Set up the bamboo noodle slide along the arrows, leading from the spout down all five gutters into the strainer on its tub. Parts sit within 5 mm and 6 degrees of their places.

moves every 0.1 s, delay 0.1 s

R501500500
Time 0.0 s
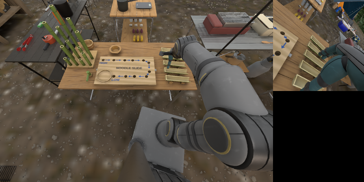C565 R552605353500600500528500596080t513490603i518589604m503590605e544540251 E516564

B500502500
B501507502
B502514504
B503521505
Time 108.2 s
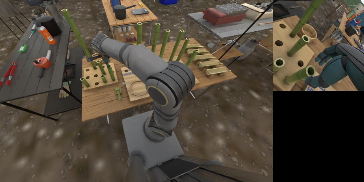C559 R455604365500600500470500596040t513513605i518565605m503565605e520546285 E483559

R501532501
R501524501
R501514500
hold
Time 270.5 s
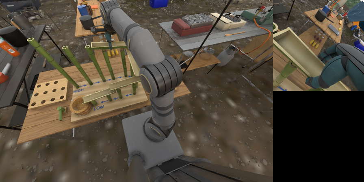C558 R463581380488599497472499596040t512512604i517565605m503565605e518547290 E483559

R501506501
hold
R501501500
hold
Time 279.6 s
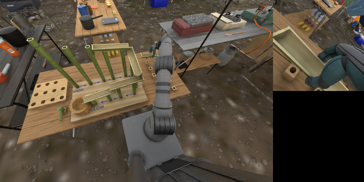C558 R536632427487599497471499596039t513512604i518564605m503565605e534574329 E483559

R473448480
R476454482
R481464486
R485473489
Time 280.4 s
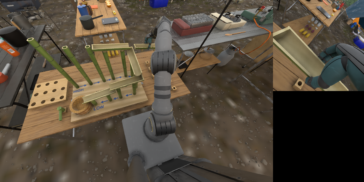C558 R524607418487599497471500596039t513512604i518564605m503565605e527561318 E483559

R500499501
R500496501e498498502
R501491500e498492501
R500484500e499484501
R501476500e500478501
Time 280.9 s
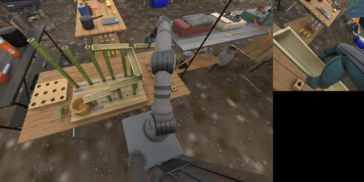C558 R523607418487599496471500596039t513512604i518564605m503565605e527560318 E483559

R500469500e501475501
R501469500e501475501
R500472500e500475500
R501474500e500475501
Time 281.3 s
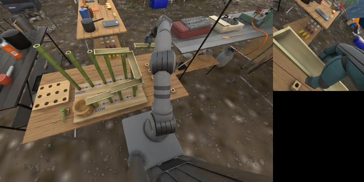C559 R519606420487599496471500596039t513512604i518564605m503565605e523561320 E483559

R500474500e500475501
R500475500e500475501
R500475500e500475501
R500474500e500475501
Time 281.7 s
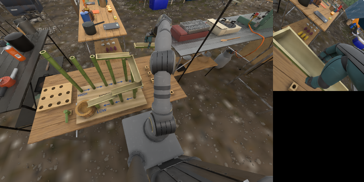C559 R522602419487599496471500596039t513512604i518564605m503565605e525557319 E483559

R500475500e500475501
R500475500e500475501
R501476500e500475501
R501475500e500475501
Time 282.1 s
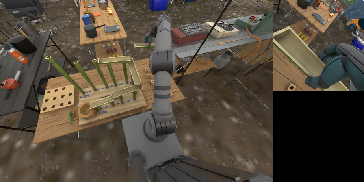C559 R520606418487599496470500595039t513512604i518564605m503565605e525561319 E483559

R501474500e500475501
R500474500e500475500
R500476500e500475500
R500480500e500475500
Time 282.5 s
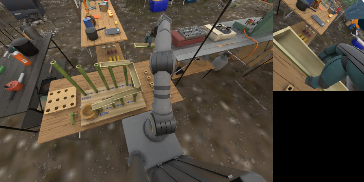C559 R519602420487599496470500596039t513512604i518564605m503565605e522557320 E483559

R500487500e500481501
hold
hold
hold
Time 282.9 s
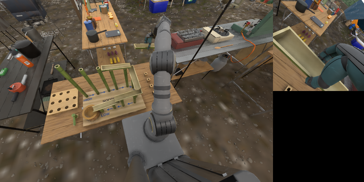C558 R521605418487599496471500596039t513512604i518564605m503565605e524559318 E483559

hold
B500503500
B500512500
B500526500
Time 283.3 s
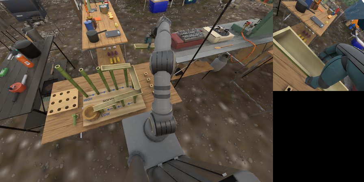C558 R521605418487599496471500596039t513512604i518564605m503565605e524559318 E483559

R497499499500500500500 B500539500
B500550501
B500558501
B500562500
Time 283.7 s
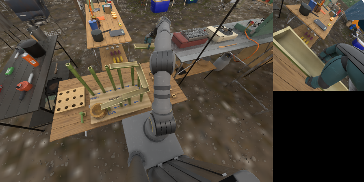C559 R518607415487599496470500595039t513512604i518564605m503565605e525561316 E483559

B500563500
B500561500
B500556501
B501548501
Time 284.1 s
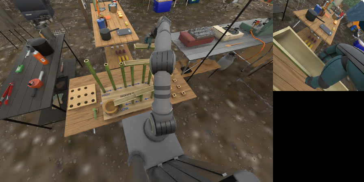C558 R517605418487599496470500596039t513512604i518564605m503565605e521559318 E483559

B501537500
B500524500
B500511500
hold
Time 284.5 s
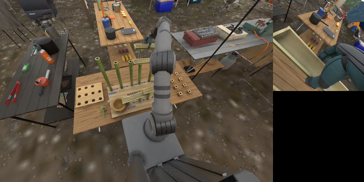C559 R520606416487599496471500596039t513512604i518564605m503565605e524559317 E483559

hold
hold
hold
hold
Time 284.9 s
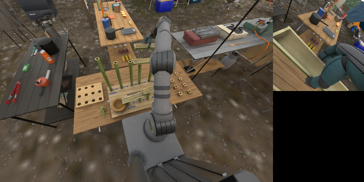C559 R519606416487599496471500596039t513512604i518564605m503565605e523560316 E483559

hold
R492497494
R483494487
R470490478
R460488471
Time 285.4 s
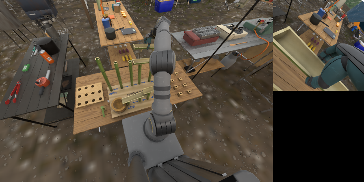C559 R518606415487599496471500596039t513512604i518564605m503565605e522558314 E483559

R452486465
R447485462
R445484460
R444484459
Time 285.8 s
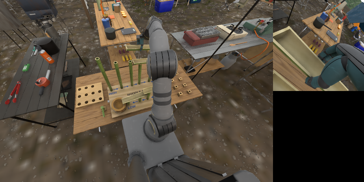C559 R502601404487599497471499596039t513512604i518564605m503565605e518551303 E483559

R445487460t500517497i498489498m501493498
R447490461
R453496466
R462502472
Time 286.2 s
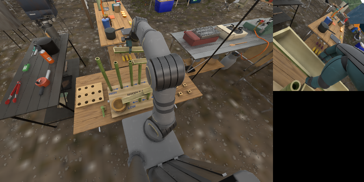C559 R483596391487599497471499596039t513512604i517564605m504565605e518546292 E483559

R474510481
R484515489
R492513495
hold
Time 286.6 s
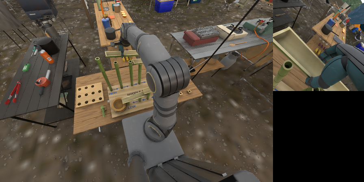C559 R473599383487599497471500596039t513512604i516564605m504565605e518545288 E483559

hold
hold
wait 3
R502500501
hold
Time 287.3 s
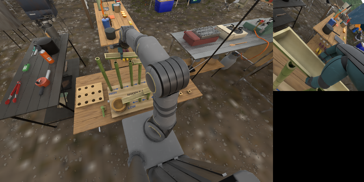C559 R472601382487599496471500596039t513512604i516564605m504565605e518545288 E483559

hold
R501499501
hold
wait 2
R499505500
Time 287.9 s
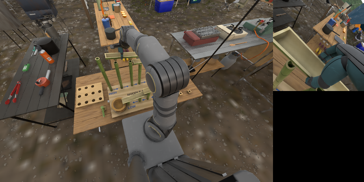C559 R472601382487599496471500596039t513512604i516564605m504565605e518545288 E483559

R497510500500500499500
R496511500
R498509501
R500507501
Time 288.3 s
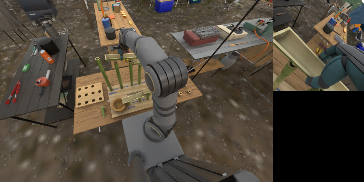C559 R471604382488599496471500596039t513512604i516564605m504565605e517545288 E483559

R501507501
R501508500
R501509500
R501508500
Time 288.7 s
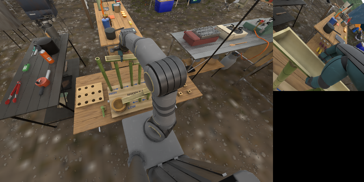C559 R471606382488599496471500596039t513512604i516564605m504565605e516545289 E483559

R500506501
hold
hold
hold
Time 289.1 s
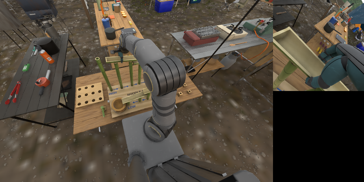C559 R471608382488599496471500596039t513512604i516564605m504565605e516545289 E483559

R501500500i501489499m500494499
hold
hold
Rt500509499i500495499m500497499
Rt501500500i499500500m500499500
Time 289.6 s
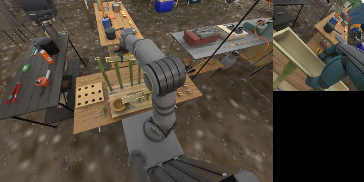C559 R471608382488599496471500596039t513512604i518564606m504565605e516545289 E483559

Rt500499500i499501500m500501500
Rt500498500i499502500m500501500
Ri500502500m500502500
Rt500498500i500503500m500503500
Rt500493500i500508500m500509500
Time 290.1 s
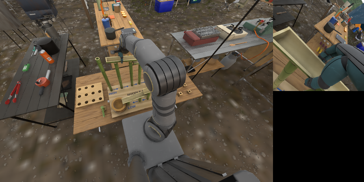C559 R471609382488599496471500596044t513510604i517567605m503567605e516545289 E483559

Ri500508500
Ri501506500
hold
hold
hold
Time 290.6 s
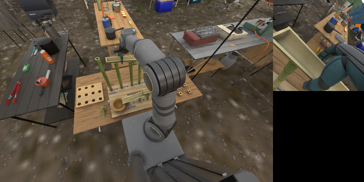C559 R471609382488599496471500596059t513503604i518575606m503575605e516545289 E483559

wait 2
R501490501
R500481500500501500500
R499474495500504500500
R498473487500507499500t500505500i500498500m500497500
R496478476500511499500t500507500i500493500m500495500
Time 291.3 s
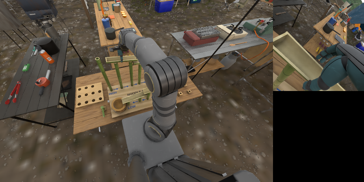C559 R471604382488599496472500596059t513503604i518575606m503575605e517545288 E483559

R493484466500513498500i500491500m500495500
R490494456500515498500t500506500i500496500m500495500
R487504451501515498500i500496500m500495500
R484515453501516498500t500502500i500499500m500499500
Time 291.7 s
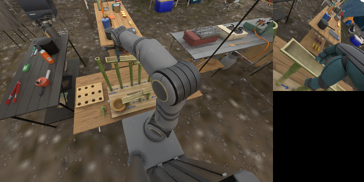C559 R469598372489599498486500599046t513510604i518568606m503570605e522543281 E483559

R480525457500516498500t500507499i500494499m500498499
R476536463500516498500t500501500i500499500m500499500
R473544466500516498500t500507500i500495500m500496500
R470550469500515499500t500498500i500502500m500499500
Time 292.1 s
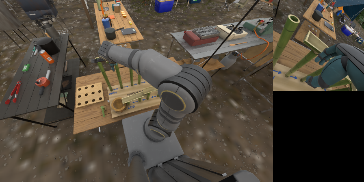C559 R463603358491600500502500600039t513514604i518564605m503567605e524542278 E483559

R470552471499515499500t500498500m500499500
R469553473499515499500
R469553474499515499500i500501500
R469553475499515499500e448519506
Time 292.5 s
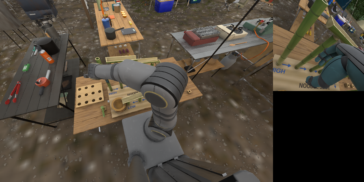C559 R452622346494600502522500598039t513514604i518566605m504566605e513544281 E483559

R469554475499515499500
R469554475500516498500
R469554476500516498500
R470554477499516499500
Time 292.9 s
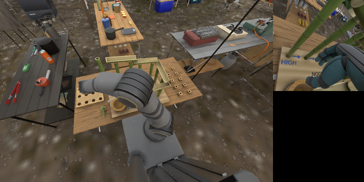C559 R441641337496600502539500592040t513513604i518566605m504565605e495552283 E483559

R470554477499515499500
R471555478499515499500
R473556479499516499500
R478553483499515499500
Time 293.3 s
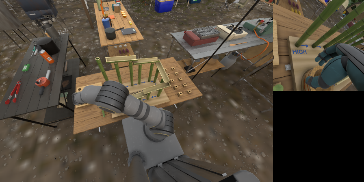C559 R432657330498600502553499585040t513513604i518566605m504565605e478566283 E483559

R483548487498514499500
R489539492499510500500
R494530496499506500500
R498518498
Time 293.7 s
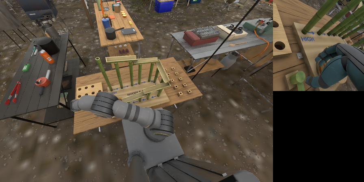C559 R424676324501600500568499573040t513513604i518566605m504565605e468583284 E483559

R500508500
R500502500500501501500
hold
R501499501
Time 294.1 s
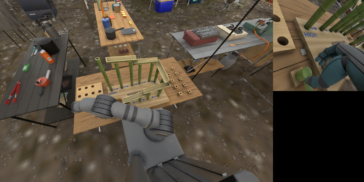C559 R423681323500600500570500571040t513513604i518566605m504565605e467587285 E483559

R501499501
R501503501500499500500
R500511500
R500519500
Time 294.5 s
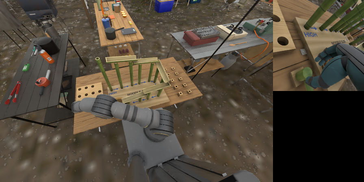C559 R423681324500600500571500571040t513513604i518566605m504565605e467587285 E483559

R500524500500499500500
R501524500
R501519500
R501513500
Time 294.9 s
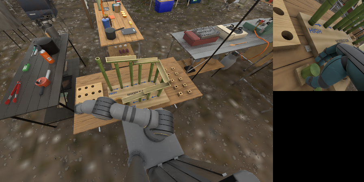C559 R423689323500600500570499572040t513513604i518566605m504565605e465593285 E483559

hold
hold
hold
Rt500505500i500495500m500495500
hold
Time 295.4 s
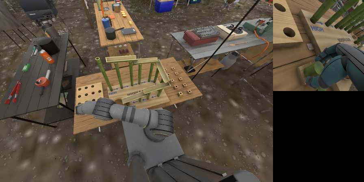C559 R423692323500600500570500572040t513513604i518566605m504565605e465595285 E483559

Ri500495500m500495500
Rt500504500i500495500m500495500
Ri500495500m500495500
Rt500503500i500495500m500495500
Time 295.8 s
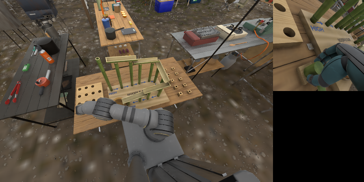C559 R423692323500600500570500572029t513518604i518560605m504560605e465595285 E483559

Rt500503500i500495500m500495500
Rt500499500i500495500m500495500
Rt500503499i500498499m500499499
Rt501510498i500495498m500498499
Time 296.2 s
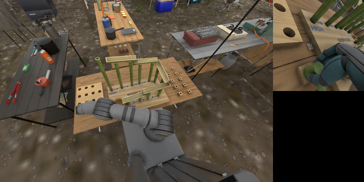C559 R423692323500600500570500572023t513519604i518555606m504555606e465595285 E483559

Rt501517496i499492497m500497498
hold
Rt501516496i499490497m500494498
hold
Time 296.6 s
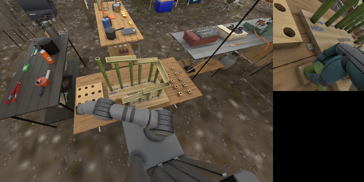C559 R423692323500600500570500572021t513521604i517555605m503555605e465595285 E483559

hold
R501491501
R500481501
R501470502500496500500
R501462504500492500500
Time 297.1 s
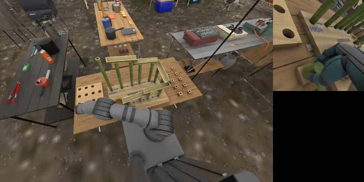C559 R423691323500600500570500572021t513521604i517554605m503555605e465593285 E483559

R502454508500486500500
R502447513500481500500
R502442517500478500500
R503439520500477500500e529453504
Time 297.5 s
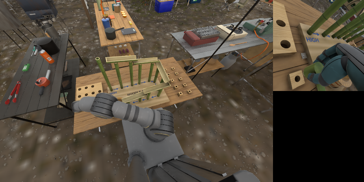C559 R423675326500600500559500581021t513521604i517554605m503555605e469580283 E483559

R504438522500476500500
R504437524500476500500
R504436524500476499500
R505435525500476499500
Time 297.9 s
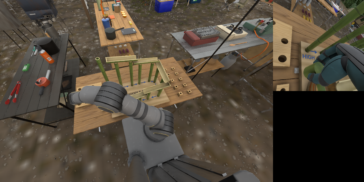C559 R424655333499600500534500594021t513521604i517554605m503555605e480565285 E483559

R505434525500477500500
R506434526500477500500
R506435525500477500500
R506435525500477500500
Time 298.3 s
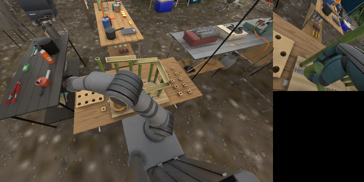C559 R425633341500600500507500600021t513521604i517554605m503555605e492554286 E483559

R507435526500477500500
R507434526500477500500
R508435527500477500500
R509436528500477500500
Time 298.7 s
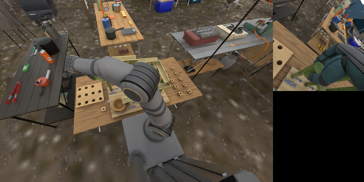C559 R427611349500600500480500598021t513521604i517554605m503555605e503549287 E483559

R511439529500476500500
R512444531501476500500
R513455532501477500500
R513467532501478500500
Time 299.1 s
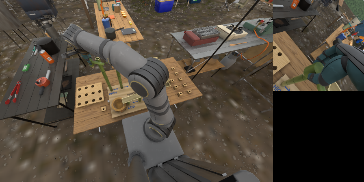C559 R430590359500600500455500589021t513521604i517554605m503555605e507548290 E483559

R512482529500480500500
R510494524500482500500
R508505517500487500500
R505510510500491500500
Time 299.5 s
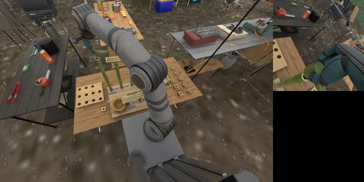C559 R433582367500600500436500577021t513521604i517554605m503555605e508550296 E483559

R503509505
hold
R501502501
hold
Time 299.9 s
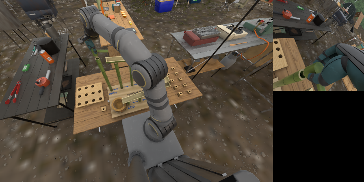C559 R435584371500600500429500570021t513521604i517554605m503555605e508550298 E483559

Rt500516496
hold
R500501501
R500504501500500499500
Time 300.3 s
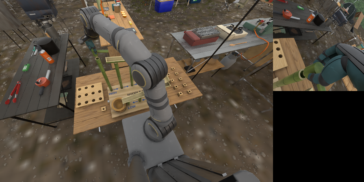C559 R435585371500600500429500570021t512521604i517554605m503555605e508550298 E483559

R499507501
R500507501
R500506501
R501506501
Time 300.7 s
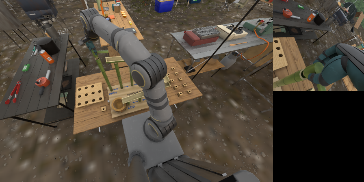C559 R435587371501600500429501570021t512521604i517554605m503555605e508551298 E483559

R501507500
R501508500
R501508500
R501507501
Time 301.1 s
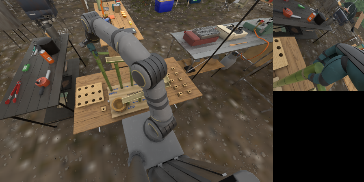C559 R435589371501600500429501570021t512521604i517554605m503555605e508550298 E483559

R501505501
hold
R501501500
hold
